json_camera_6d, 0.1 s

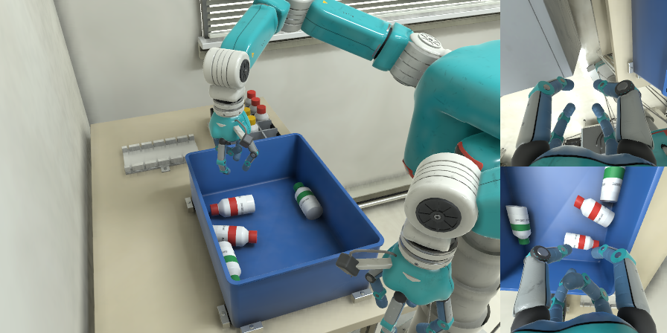R -40 -9 866, 1 80 60, -93 -21 30, 1, tips 0 -31 123, 25 0 123, 0 -17 79, -25 0 123. L 207 200 550, 2 80 60, -72 -40 57, 43, tips 0 28 123, 28 0 123, 0 -28 123, -28 0 123. Base. Camera 693, -1 -80 -60
{"right": {"position": [-0.040, -0.009, 0.866], "rotation": [-0.367, 0.558, -0.745, -0.930, -0.209, 0.301], "gripper": 0.001, "thumb": [0.000, -0.031, 0.123], "index": [0.025, 0.000, 0.123], "middle": [0.000, -0.017, 0.079], "ring": [-0.025, 0.000, 0.123]}, "left": {"position": [0.207, 0.200, 0.550], "rotation": [-0.694, 0.446, -0.565, -0.720, -0.403, 0.565], "gripper": 0.043, "thumb": [0.000, 0.028, 0.123], "index": [0.028, 0.000, 0.123], "middle": [0.000, -0.028, 0.123], "ring": [-0.028, 0.000, 0.123]}, "base": [0.000, 0.000, 0.000]}

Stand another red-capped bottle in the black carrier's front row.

{"right": {"position": [-0.045, 0.032, 0.842], "rotation": [-0.133, 0.594, -0.794, -0.991, -0.068, 0.115], "gripper": 0.001, "thumb": [0.000, -0.031, 0.123], "index": [0.024, 0.000, 0.123], "middle": [0.000, -0.017, 0.079], "ring": [-0.025, 0.000, 0.123]}, "left": {"position": [0.207, 0.200, 0.550], "rotation": [-0.694, 0.446, -0.565, -0.720, -0.403, 0.565], "gripper": 0.042, "thumb": [0.000, 0.028, 0.123], "index": [0.028, 0.000, 0.123], "middle": [0.000, -0.028, 0.123], "ring": [-0.028, 0.000, 0.123]}, "base": [0.000, 0.000, 0.000]}
